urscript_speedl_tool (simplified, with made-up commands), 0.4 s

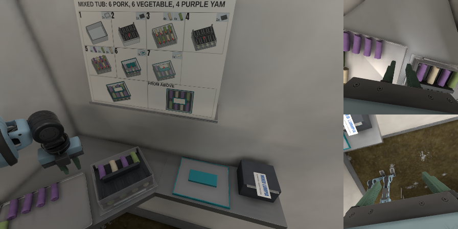R 410 363 61, 0 100 0, 97 0 -24, 110. L -356 481 354, -6 99 9, 85 0 53, 28. Base. Head 14 35. Camera 1386, 0 57 82, 100 0 0

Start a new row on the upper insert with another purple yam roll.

right: speedl(in_tool([0.000, 0.000, 0.000, 0.00, 0.00, 0.00]), a=5)
right: rq_move(0)
left: speedl(in_tool([0.018, -0.187, 0.089, 0.01, -0.26, -0.03]), a=5)
left: rq_move(190)
set_base([0.000, 0.000, 0.000])
set_head([0.00, 0.00])
